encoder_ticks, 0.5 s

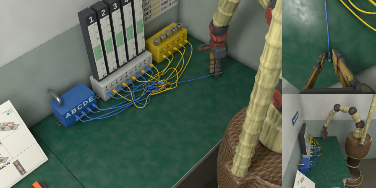R joints 10 39 36 80 -8 24 95, 603 -116 29, -1 -6 -100, 99 -15 0, 26. Torso joints 330. Base. Camera -396 584 1186, 64 -20 -74, -36 -93 -6
2163,2496,2460,2959,1961,2320,3132,26,330,0,0,2048

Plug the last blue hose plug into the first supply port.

2164,2506,2463,2952,1962,2310,3132,0,330,0,0,2048
